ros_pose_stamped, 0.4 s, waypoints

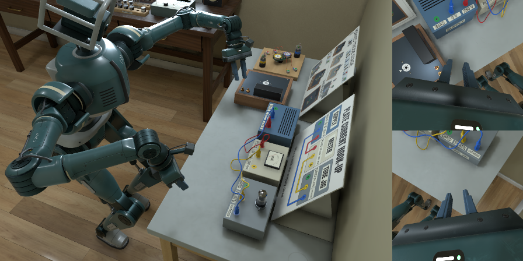R 510 -265 172, 29 27 -92, 68 -73 0, 26. L 510 312 179, 33 -30 -89, -68 -74 -1, 26. Base. Camera 797 -803 964, -29 66 -69, 92 39 -2
right_pose: {position: {x: 0.5101, y: -0.2649, z: 0.1724}, orientation: {x: -0.911, y: -0.359, z: -0.189, w: 0.072}}
right_gripper: {position: 0.0258}
left_pose: {position: {x: 0.5096, y: 0.3125, z: 0.1785}, orientation: {x: 0.907, y: -0.353, z: 0.216, w: 0.080}}
left_gripper: {position: 0.0256}
base: {forward: 0.0000, left: 0.0000, turn_left: 0.000}

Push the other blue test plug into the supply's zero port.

finished: true
